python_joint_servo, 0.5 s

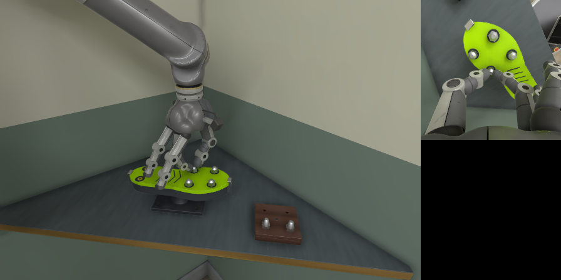R joints -66 60 -58 106 47 64 133, 550 200 107, 0 0 -100, -99 -11 0, 5, tips 0 -15 175, 30 112 167, 0 14 177, -30 112 167. Torso joints 877. Base. Camera 294 -288 461, 47 75 -47, 84 -54 -1
arm.servo_j([-1.148, 1.052, -1.019, 1.856, 0.829, 1.118, 2.313])
arm.gripper.move(0.005)
arm.move_thumb(0.000, -0.015, 0.175)
arm.move_index(0.030, 0.112, 0.167)
arm.move_middle(0.000, 0.014, 0.177)
arm.move_ring(-0.030, 0.112, 0.167)
torso.move(0.877)
base.move(0.000, 0.000, 0.000)

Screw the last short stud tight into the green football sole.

arm.servo_j([-1.180, 1.125, -1.073, 1.849, 0.889, 1.181, 2.561])
arm.gripper.move(0.000)
arm.move_thumb(0.000, -0.012, 0.174)
arm.move_middle(0.000, 0.008, 0.175)
